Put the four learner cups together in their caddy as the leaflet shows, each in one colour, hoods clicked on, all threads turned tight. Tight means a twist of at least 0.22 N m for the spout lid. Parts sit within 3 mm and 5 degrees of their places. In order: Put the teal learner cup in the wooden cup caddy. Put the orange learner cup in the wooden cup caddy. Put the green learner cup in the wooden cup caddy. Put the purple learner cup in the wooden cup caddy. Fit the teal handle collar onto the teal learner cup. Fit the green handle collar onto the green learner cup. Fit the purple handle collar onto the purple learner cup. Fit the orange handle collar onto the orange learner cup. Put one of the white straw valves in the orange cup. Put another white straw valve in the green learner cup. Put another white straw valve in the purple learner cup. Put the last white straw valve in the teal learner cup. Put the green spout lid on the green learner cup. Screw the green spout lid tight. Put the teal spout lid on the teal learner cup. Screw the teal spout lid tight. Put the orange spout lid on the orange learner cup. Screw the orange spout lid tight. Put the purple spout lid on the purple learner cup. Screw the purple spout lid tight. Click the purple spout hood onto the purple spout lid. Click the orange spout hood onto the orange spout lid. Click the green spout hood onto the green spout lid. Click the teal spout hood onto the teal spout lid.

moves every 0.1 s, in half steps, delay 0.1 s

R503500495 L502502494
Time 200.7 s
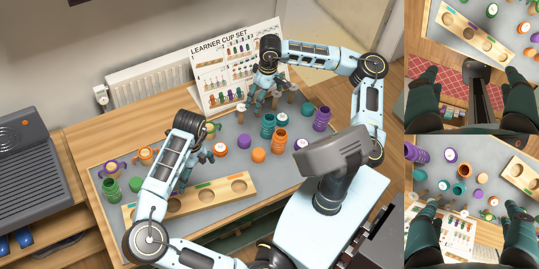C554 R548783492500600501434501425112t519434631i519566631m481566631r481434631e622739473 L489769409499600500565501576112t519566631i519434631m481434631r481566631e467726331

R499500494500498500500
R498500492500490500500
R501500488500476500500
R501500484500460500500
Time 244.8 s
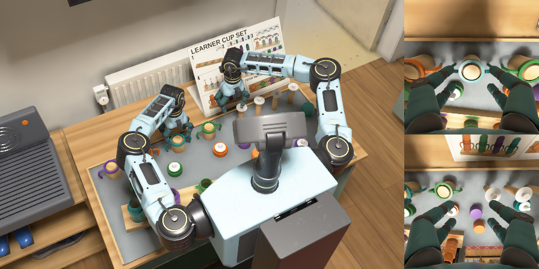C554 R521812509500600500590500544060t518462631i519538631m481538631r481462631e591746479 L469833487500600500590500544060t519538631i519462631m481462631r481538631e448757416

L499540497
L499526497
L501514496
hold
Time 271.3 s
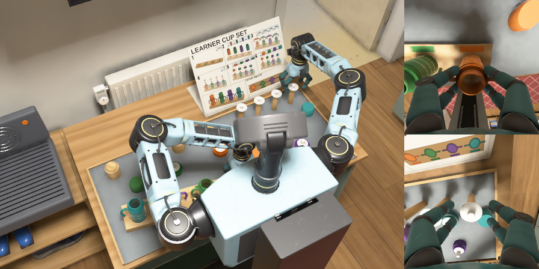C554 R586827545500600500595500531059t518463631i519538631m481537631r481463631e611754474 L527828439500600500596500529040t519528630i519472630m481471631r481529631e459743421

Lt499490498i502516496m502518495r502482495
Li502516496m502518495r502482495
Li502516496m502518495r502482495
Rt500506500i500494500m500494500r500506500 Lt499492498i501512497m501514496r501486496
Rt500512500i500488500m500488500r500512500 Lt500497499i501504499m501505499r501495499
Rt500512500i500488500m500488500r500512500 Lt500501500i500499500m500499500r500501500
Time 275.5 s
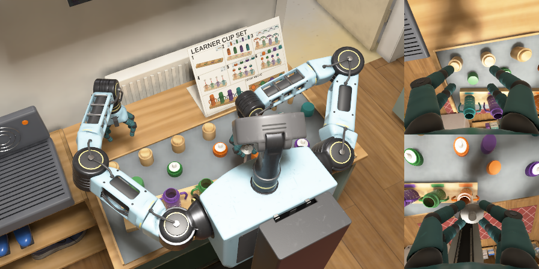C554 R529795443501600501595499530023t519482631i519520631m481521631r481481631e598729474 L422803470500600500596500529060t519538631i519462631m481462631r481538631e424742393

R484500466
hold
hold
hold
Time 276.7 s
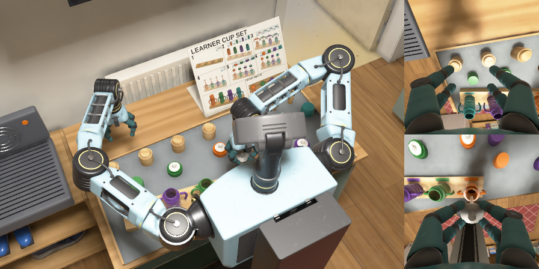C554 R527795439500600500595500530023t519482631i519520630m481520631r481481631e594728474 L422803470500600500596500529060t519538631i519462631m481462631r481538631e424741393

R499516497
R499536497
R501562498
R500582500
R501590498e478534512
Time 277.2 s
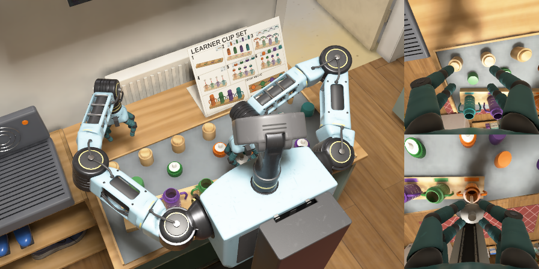C554 R527802439500600500595500530023t519482631i519520630m481520631r481481631e591732476 L422803470500600500596500529060t519538631i519462631m481462631r481538631e424741393

R501586498
R503570499
R503554499
R502542497
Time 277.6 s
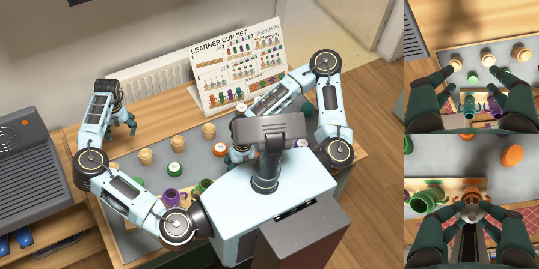C554 R527815439501600500595499530023t519482631i519520630m481520631r481481631e588736477 L422803470500600500596500529060t519538631i519462631m481462631r481538631e424742393

R502534497
hold
R503510499
hold
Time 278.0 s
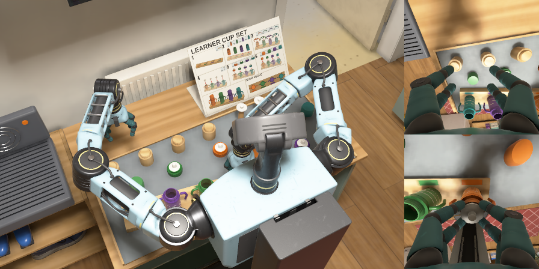C554 R527822439500600500595500530023t519482631i519520630m481520631r481481631e587740478 L422803470500600500596500529060t519538631i519462631m481462631r481538631e424742393

hold
hold
Ri501493498m501491496r501508498
hold
hold
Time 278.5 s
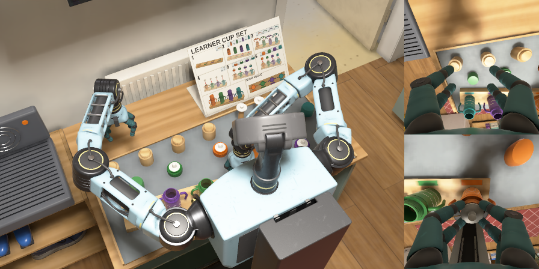C554 R527822439500600500595500530023t519482631i519520630m481520631r481481631e587740478 L422803470500600500596500529060t519538631i519462631m481462631r481538631e424742393

hold
R502500501t500502499i500496499m500496499r501504499
Rt500501500i500501500m500500501r500500499
Rt500498500i500502500m500502500r500498500
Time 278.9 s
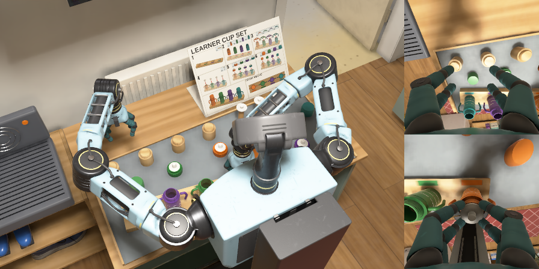C554 R527822439500600500595500530024t519481631i519520630m481520630r481480631e587740478 L422803470500600500596500529060t519538631i519462631m481462631r481538631e424742393

R501500498t500496500i500504500m500504500r500496500
Rt500489500i500510500m500509500r500490500
Rt500489500i500510500m500510500r500489500
Rt500493500i500505500m500506500r500492500
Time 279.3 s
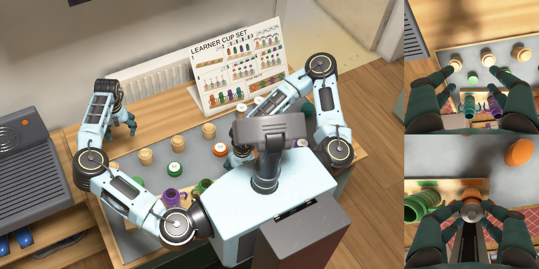C554 R527822439500600500595500530033t519476631i519525631m481525631r481476631e587740478 L422803470500600500596500529060t519538631i519462631m481462631r481538631e424742393

Rt500498500m500502500r500497500
R503490499
R503470499r500501500
R509452516
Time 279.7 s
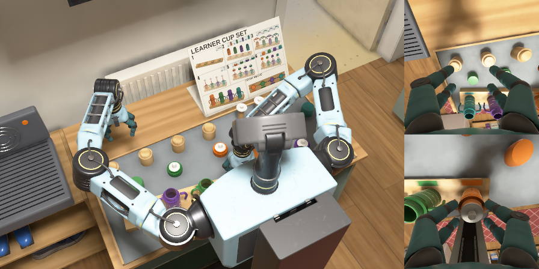C554 R527821439500600500595500530045t519470631i519530631m481530631r481469631e588739478 L422803470500600500596500529060t519538631i519462631m481462631r481538631e424742393

R520440542
R532446574
R545462602
R553480619e602508477
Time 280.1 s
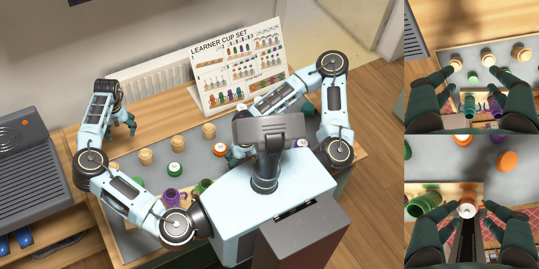C554 R530812448500600500595500530044t519470631i519530631m481530631r481470631e601737475 L422803470500600500596500529060t519538631i519462631m481462631r481538631e424742393

R557494627e592514475
R558504630
R558510630
R558512630
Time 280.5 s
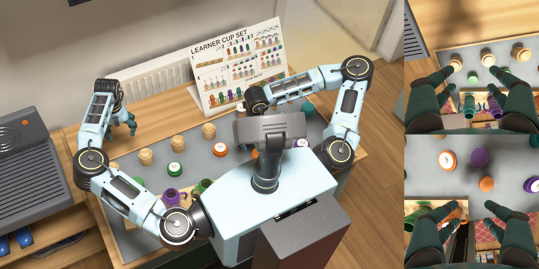C554 R538811467499600499595501530044t519470631i519530631m481530631r481470631e613739472 L423803470500600500596500529060t519538631i519462631m481462631r481538631e424741393

R558514630
R558514630
R558514630
R558514630e499506502
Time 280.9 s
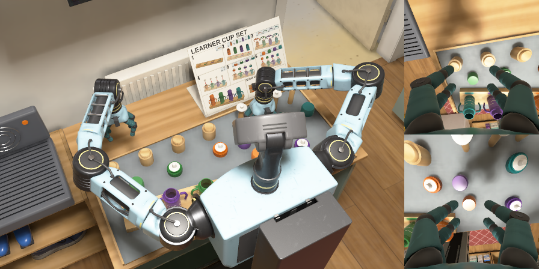C554 R549813492500600499595501530044t519470631i519530631m481530631r481470631e621744469 L423803470500600500596500529060t519538631i519462631m481462631r481538631e424741393

R558512630
R558512630
R556512629
R552512621
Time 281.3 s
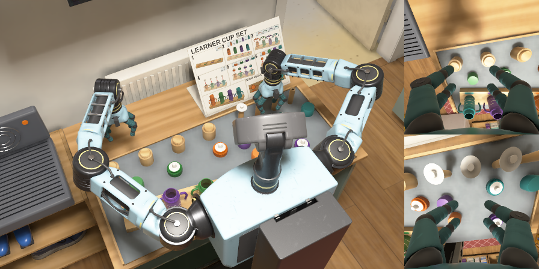C554 R557815511500600499595501530044t519470631i519530631m481530631r481470631e620744470 L423803470500600500596500529060t519538631i519462631m481462631r481538631e424741393

R546510608
R538508588
R529506565
R518504541
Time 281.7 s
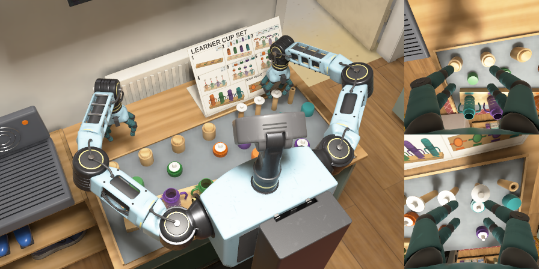C554 R566817532500600499595501530044t519470631i519530631m481530631r481470631e612747474 L423803470500600500596500529060t519538631i519462631m481462631r481538631e424741393

R510502521
R503500507
hold
hold
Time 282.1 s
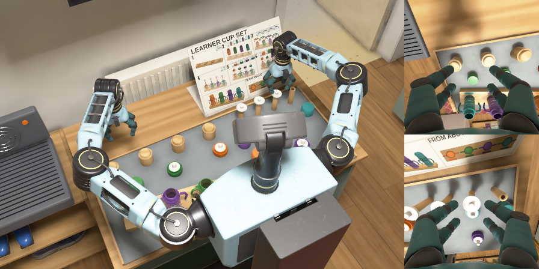C554 R568818536500600499595500530044t519470631i519530631m481530631r481470631e611747474 L423803470500600500596500529060t519538631i519462631m481462631r481538631e424741393

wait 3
R501498496
hold
hold
R499498497
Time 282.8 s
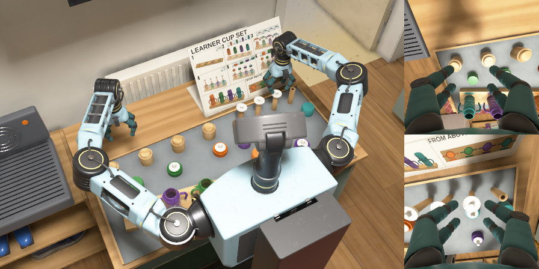C554 R568818536500600500595500530044t519470631i519530631m481530631r481470631e611747474 L423803470500600500596500529060t519538631i519462631m481462631r481538631e424741393

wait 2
R499510497
R499522497
R499538497
R501544498
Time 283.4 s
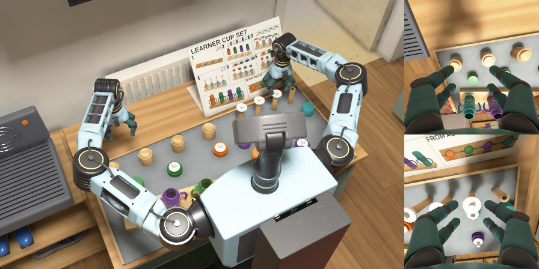C554 R568821536500600500595500530044t519470631i519530631m481530631r481470631e610748474 L423803470500600500596500529060t519538631i519462631m481462631r481538631e424741393

R501542498
R501532498
R499520497
hold
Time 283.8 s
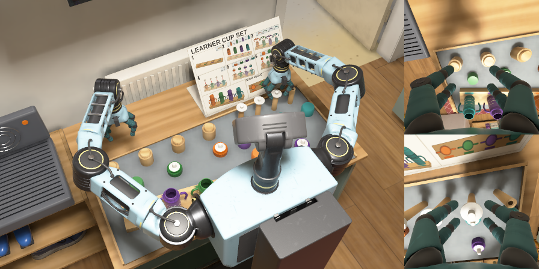C554 R568827536500600500595500530044t519470631i519530631m481530631r481470631e609751475 L423803470500600500596500529060t519538631i519462631m481462631r481538631e424741393

hold
hold
hold
Rt500512500i500489500m500488500r500512500
hold
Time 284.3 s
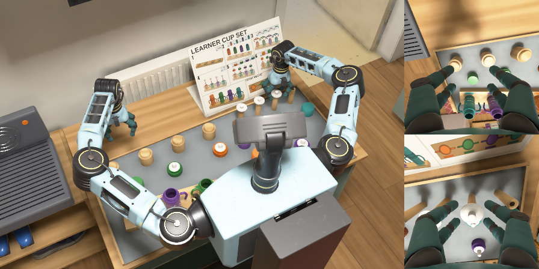C554 R568828536500600500595500530044t519470631i519530631m481530631r481470631e609751475 L423803470500600500596500529060t519538631i519462631m481462631r481538631e424741393

Rt500512500i500489500m500488500r500512500
Rt500502499i500497499m500496499r500504499
Rt500504498i500493498m500492497r500508497
hold
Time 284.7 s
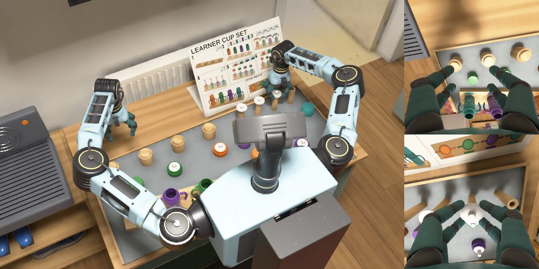C554 R568828536500600500595500530025t519480631i519521631m481521631r481480631e609751475 L423803470500600500596500529060t519538631i519462631m481462631r481538631e424741393

R499488497
R499470497
R499444497m500494498e502474497
R501416498
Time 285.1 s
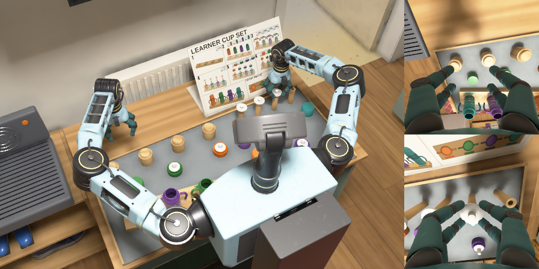C554 R567825536500600500595500530024t519481630i519520630m481520630r481480631e610750475 L423803470500600500596500529060t519538631i519462631m481462631r481538631e424741393

R499396494
R497384491
R484390473
R466406446
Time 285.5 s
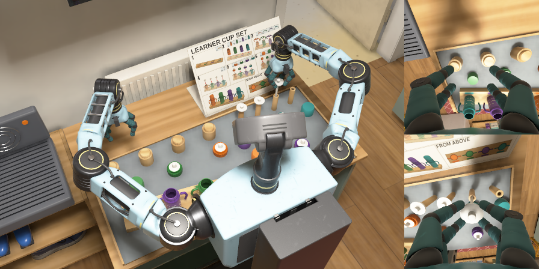C554 R567806535500600501595500530024t519481630i519520630m481520630r481481631e612743473 L423803470500600500596500529060t519538631i519462631m481462631r481538631e424742393

R449432418
R436454397
R428472387e507480493
R426486383e501482496
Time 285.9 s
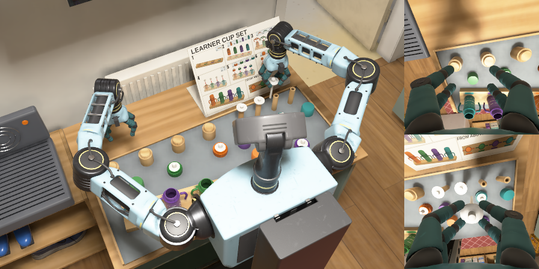C554 R557796520500600501595500530024t519481630i519520630m481520630r481481631e616739470 L423803470500600500596500529060t519538631i519462631m481462631r481538631e424742393

R425494382e493484500
R424498380e485488504
R424498380e476484508
R426498381
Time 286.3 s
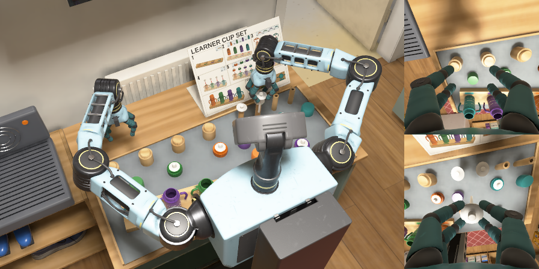C554 R544796500500600501595499530024t519481630i519520630m481520630r481481631e615736470 L423803470500600500596500529060t519538631i519462631m481462631r481538631e424741393

R425498382
R425500382
R424500380
R424500380e429474513
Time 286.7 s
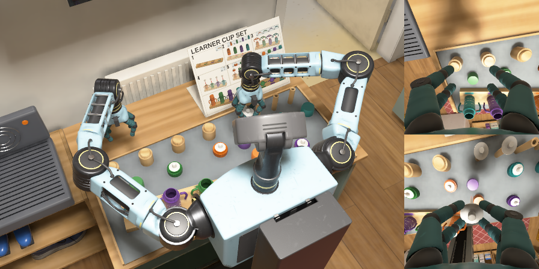C554 R531795481501600501595499530024t519481630i519520630m481520630r481481631e607732473 L422803470500600500596500529060t519538631i519462631m481462631r481538631e424741393

R426500381e420472509
R426500381
R426500381
R426498381
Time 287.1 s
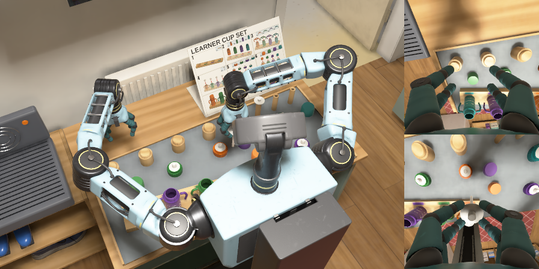C554 R518795461501600501595499530024t519481630i519520630m481520630r481481631e592727474 L422803470500600500596500529060t519538631i519462631m481462631r481538631e424742393

R426500381
R426500383
R432500390e396484476
R440500402e408486472
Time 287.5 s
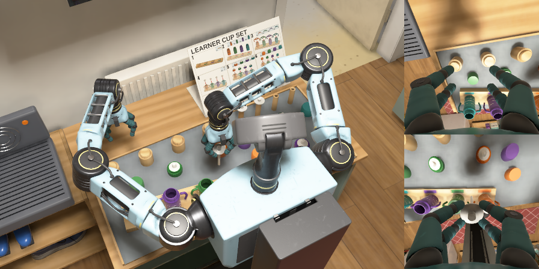C554 R506795442501600501595499530024t519481630i519520630m481520630r481481631e573724471 L422803470500600500596500529060t519538631i519462631m481462631r481538631e424742393

R452500420
R463500440
R476498460
hold
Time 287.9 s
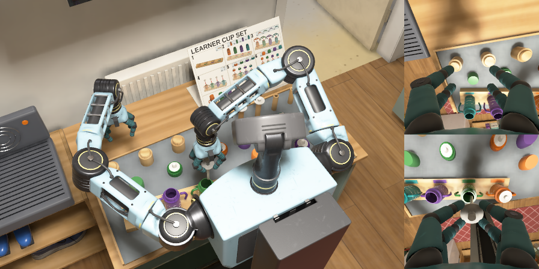C554 R498795431501600501595499530024t519481630i519520630m481520630r481481631e562723467 L422803470500600500596500529060t519538631i519462631m481462631r481538631e424742393

hold
R502500497
hold
hold
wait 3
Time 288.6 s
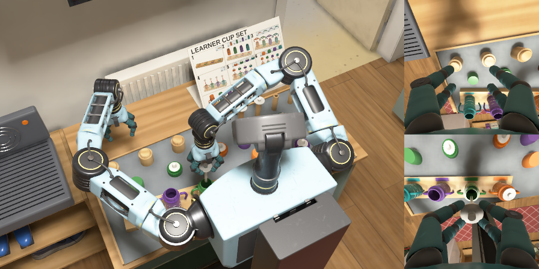C554 R498795430500600500595500530024t519481630i519520630m481520630r481481631e562723467 L422803470500600500596500529060t519538631i519462631m481462631r481538631e424742393

R504500501
hold
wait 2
R501516498
R501534498
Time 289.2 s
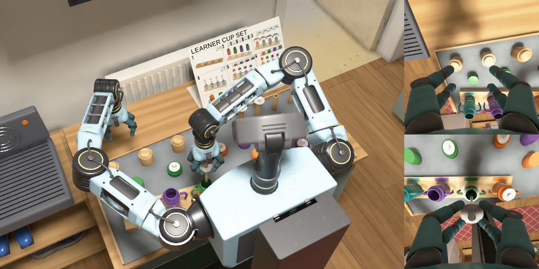C554 R498796430500600500595500530024t519481630i519520630m481520630r481481631e562723467 L422803470500600500596500529060t519538631i519462631m481462631r481538631e424742393

R501562498
R503582499i501493497r501506498
R503590499
R503586499
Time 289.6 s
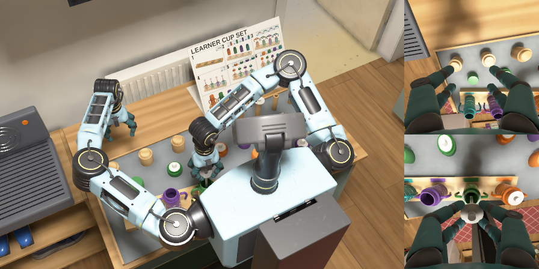C554 R498807430501600500595499530023t519481630i519520630m481520630r481480631e559726468 L422803470500600500596500529060t519538631i519462631m481462631r481538631e424742393

R503570499
R503554499
R503540499
R503532499
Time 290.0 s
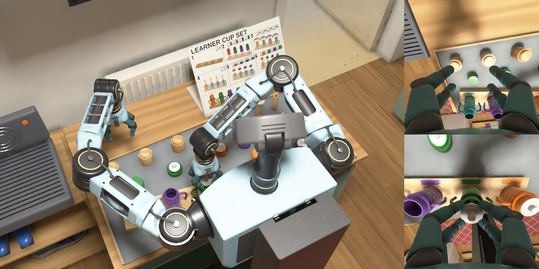C554 R498819430501600500595499530023t519481630i519520630m481520630r481480631e555733468 L422803470500600500596500529060t519538631i519462631m481462631r481538631e424742393

R501520498
hold
hold
hold
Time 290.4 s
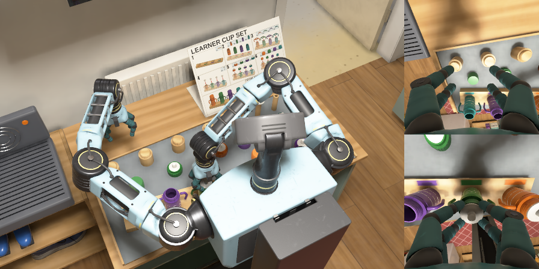C554 R497822430500600500595500530023t519481630i519520630m481520630r481480631e555734468 L422803470500600500596500529060t519538631i519462631m481462631r481538631e424742393

Rt500502500i500496499m500495499r500505499
Rt500501500i500499500m500498500r500502500
Rt500499500i500501500m500501500r500499500
Rt500497500i500503500m500503500r500497500
Rt500495500i500505500m500505500r500495500
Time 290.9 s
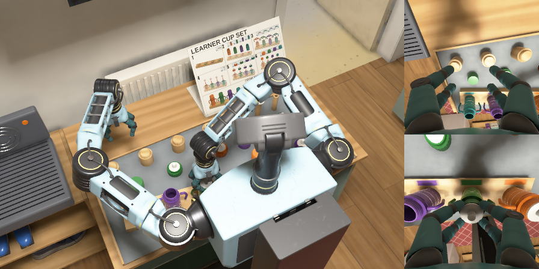C554 R497822430500600500595500530027t519479631i519522630m481522631r481478631e555734468 L422803470500600500596500529060t519538631i519462631m481462631r481538631e424742393

Rt500491500i500510501m500509500r500491500
Ri500507501
Rm500505500r500495500
hold
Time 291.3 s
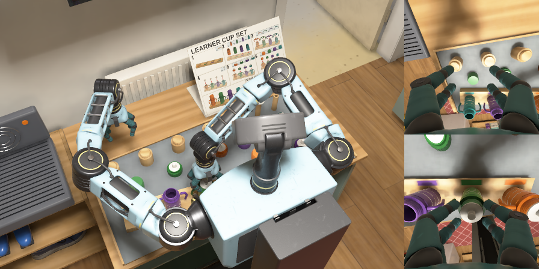C554 R497822430500600500595500530042t519471631i519529631m481529631r481471631e555734468 L422803470500600500596500529060t519538631i519462631m481462631r481538631e424742393

hold
R503496499
R504482501
R507464504
R516448523
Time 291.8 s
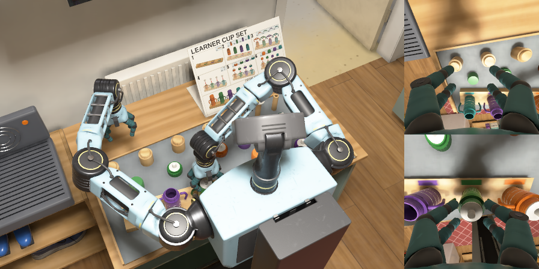C554 R498820430500600500595500530044t519470631i519529631m481530631r481470631e555734468 L422803470500600500596500529060t519538631i519462631m481462631r481538631e424742393

R528440548
R544450578e583474524
R558466601
R563484614
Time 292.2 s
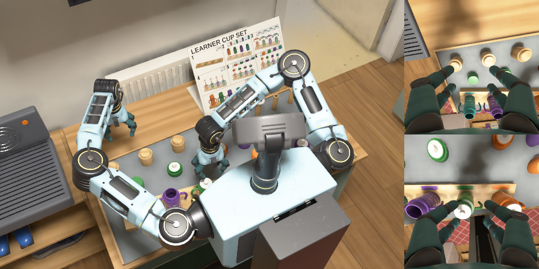C554 R504811441500600500595500530044t519470631i519529631m481530631r481470631e569729472 L422803470500600500596500529060t519538631i519462631m481462631r481538631e424741393

R565496618
R567506619
R567510619
R567512619
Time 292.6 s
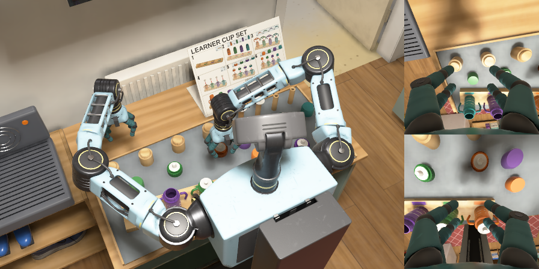C554 R514811462499600499595501530044t519470631i519529631m481530631r481470631e586731476 L422803470500600500596500529060t519538631i519462631m481462631r481538631e424741393

R567512619
R567512619e564518497
R567512619e557516494
R567512619
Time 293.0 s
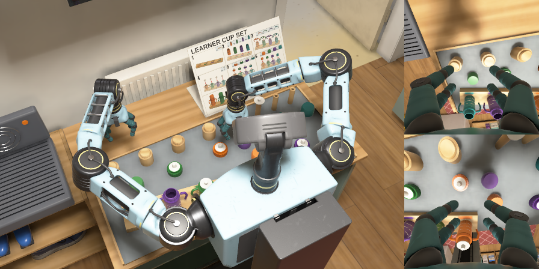C554 R524813480500600499595501530044t519470631i519529631m481530631r481470631e596734476 L422803470500600500596500529060t519538631i519462631m481462631r481538631e424741393

R567512619
R567512619
R565512618
R565512618
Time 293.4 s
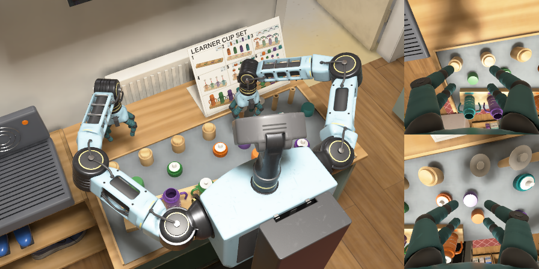C554 R537815503500600499595501530044t519470631i519529631m481530631r481470631e605739475 L422803470500600500596500529060t519538631i519462631m481462631r481538631e424742393

R563510614
R558510601
R548508587
R537506568e484510506
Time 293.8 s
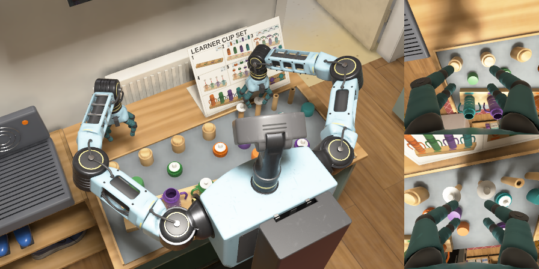C554 R546817521500600499595501530044t519470631i519529631m481530631r481470631e605742475 L423803470500600500596500529060t519538631i519462631m481462631r481538631e424742393

R527504549e485504504
R516502527
hold
R503498502
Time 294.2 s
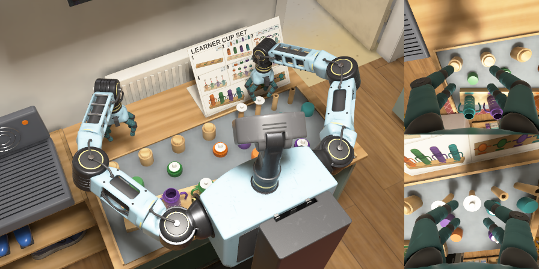C554 R550817527500600499595500530044t519470631i519529631m481530631r481470631e604743476 L423803470500600500596500529060t519538631i519462631m481462631r481538631e424741393

hold
R501498498
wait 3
R498498496
hold
hold
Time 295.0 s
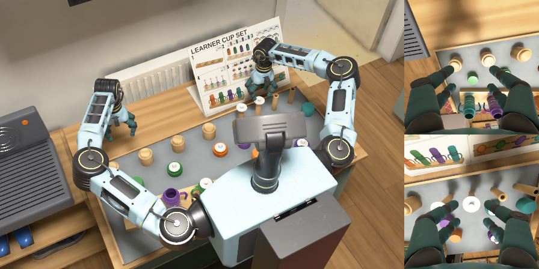C554 R550817527500600500595500530044t519470631i519529631m481530631r481470631e604743476 L423803470500600500596500529060t519538631i519462631m481462631r481538631e424741393

hold
hold
R501510498
R502524497
R502540497
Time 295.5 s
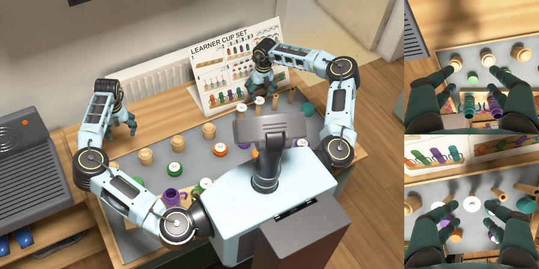C554 R550818527500600500595500530044t519470631i519529631m481530631r481470631e603743476 L423803470500600500596500529060t519538631i519462631m481462631r481538631e424741393

R502546497
R501542498
R501534498
R501520498
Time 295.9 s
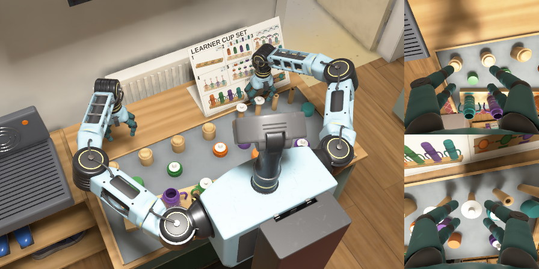C554 R550825527500600500595500530044t519470631i519529631m481530631r481470631e602746477 L423803470500600500596500529060t519538631i519462631m481462631r481538631e424741393

hold
hold
hold
Rt500505500i500494500m500495500r500506500
